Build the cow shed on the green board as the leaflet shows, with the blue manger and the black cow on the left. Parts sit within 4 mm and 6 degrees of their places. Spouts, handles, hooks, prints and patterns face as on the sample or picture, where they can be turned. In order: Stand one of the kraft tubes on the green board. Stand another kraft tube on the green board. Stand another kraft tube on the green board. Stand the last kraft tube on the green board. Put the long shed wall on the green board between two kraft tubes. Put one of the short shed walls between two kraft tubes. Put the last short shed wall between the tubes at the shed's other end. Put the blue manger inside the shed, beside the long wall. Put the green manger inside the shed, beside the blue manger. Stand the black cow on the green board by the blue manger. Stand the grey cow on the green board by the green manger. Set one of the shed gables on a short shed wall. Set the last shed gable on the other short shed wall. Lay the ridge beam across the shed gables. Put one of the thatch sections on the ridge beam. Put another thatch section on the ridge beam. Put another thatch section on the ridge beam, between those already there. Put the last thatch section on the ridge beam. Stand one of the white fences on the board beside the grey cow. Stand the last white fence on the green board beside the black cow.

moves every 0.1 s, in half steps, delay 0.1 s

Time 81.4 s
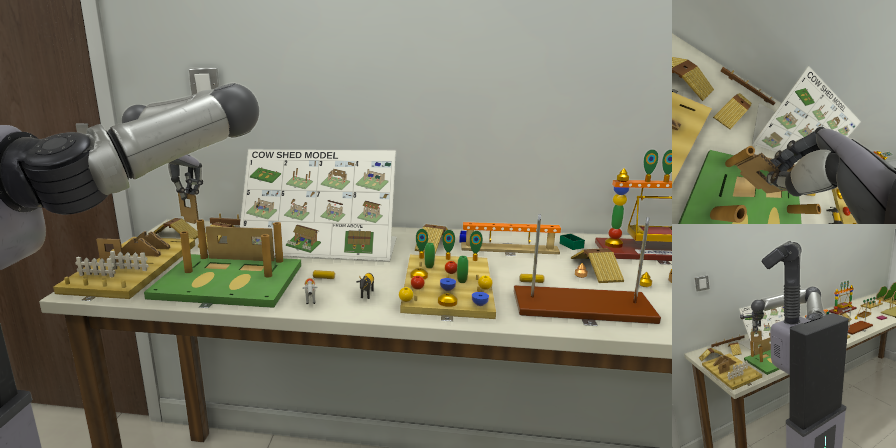C519 R417580554499600500575501566001t512531605i520544606m505546605r492535551e456526488

R588488482501548498500
R588488482498548499500
R586488484498548499500e518510474
R588488485498548499500
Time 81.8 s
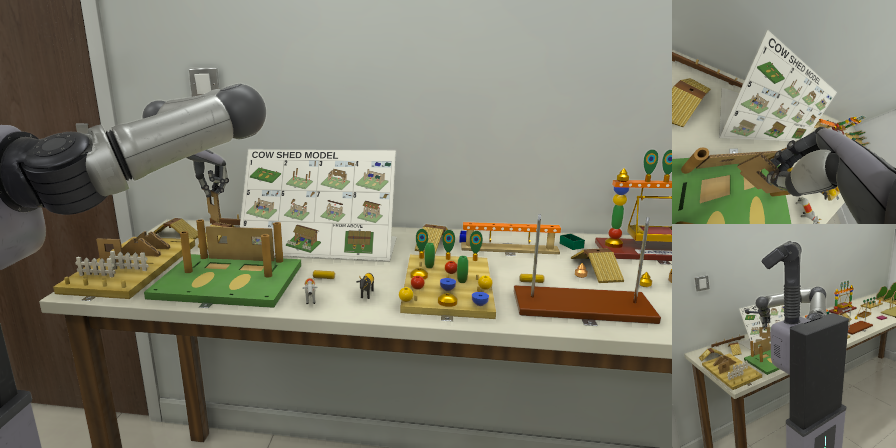C519 R432578551499600500590501543001t512531605i520544606m505546605r492535551e459527483

R589490483500548500500
R589490483500548500500
R588490482500548500500t501506498i500498499r500500499
R586494484498546499500
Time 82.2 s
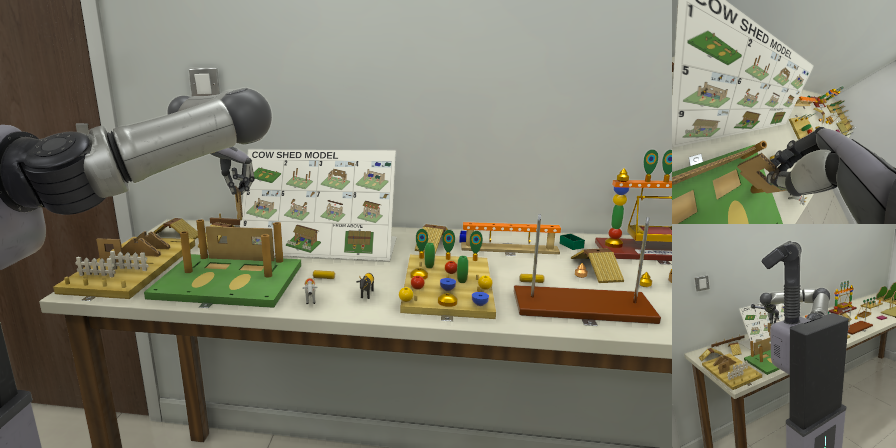C519 R447577548499600500599501517001t512531605i520544606m505546605r492535551e462528478

R586500484500546497500
R584520484500544497500
R578544485501542498500
R563570488500534500500
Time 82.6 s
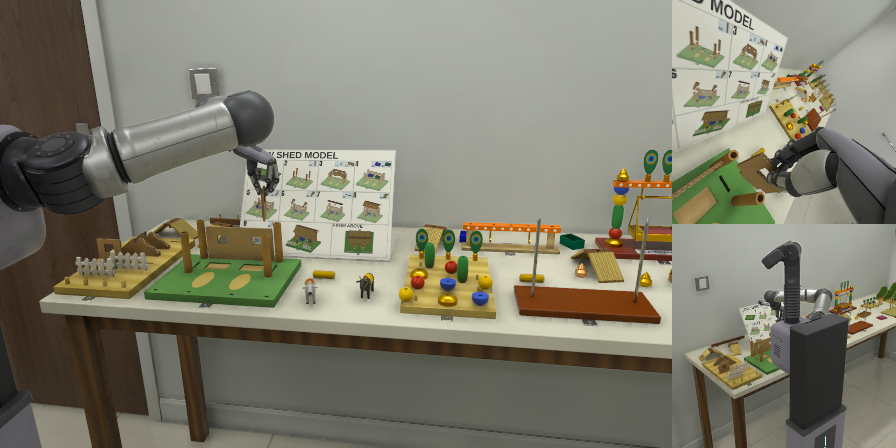C519 R461579546499600500600500491001t512531605i521545606m506546605r492535550e463529476

R539592492500522500500
R518602496
R504604498
R493590499
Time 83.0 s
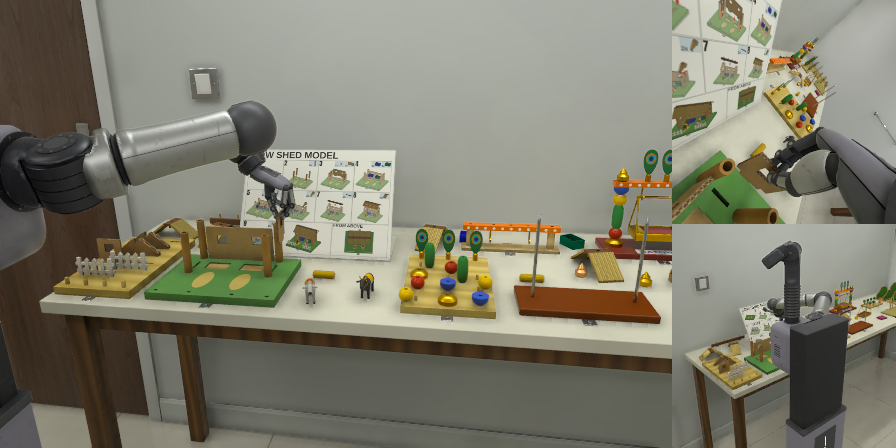C519 R467595545499600500598501481001t512531605i521545606m506546605r492535550e463534478

R480568502
R471546505
R465528506
R468514505
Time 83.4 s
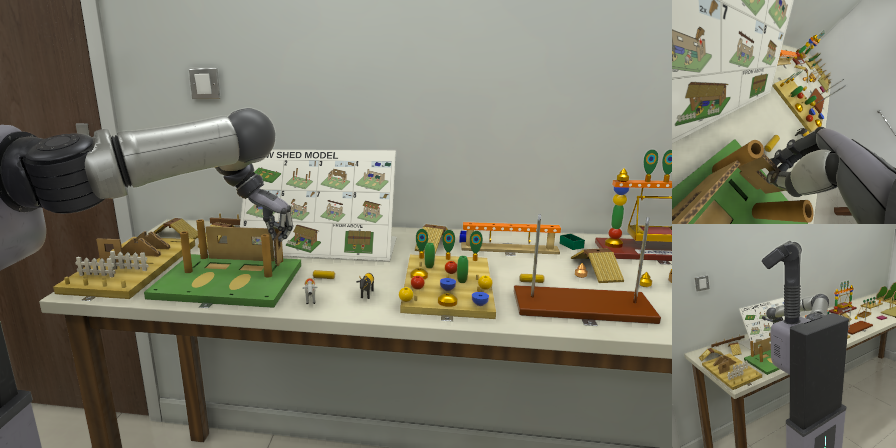C519 R463605546500600500598500481001t512531605i521545606m506546605r492535550e462536482

hold
hold
hold
hold
hold
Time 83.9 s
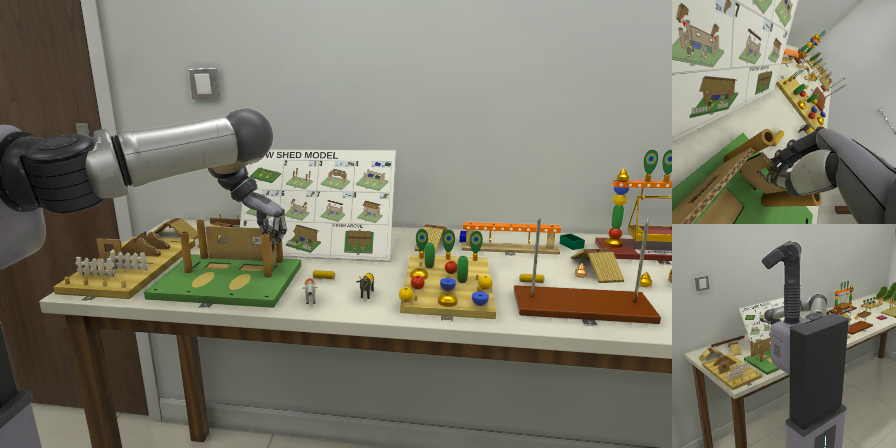C519 R461606546499600500598501481001t512531605i521545606m506546605r492535550e461537483

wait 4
R498500499498506499500
R500500497500512497500
R500500497500514497500
R500500497500514497500
hold
